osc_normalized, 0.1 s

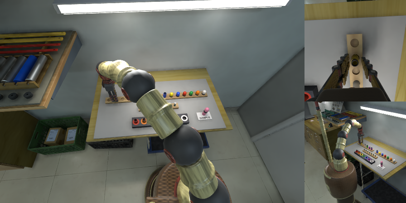R 609 493 60, -1 0 -100, 99 12 -1, 38. Camera 51 201 859, 55 1 -83, 3 -100 0

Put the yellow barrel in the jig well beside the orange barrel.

[-0.001, -0.001, -0.002, 0.000, 0.000, 0.000, 1.00]
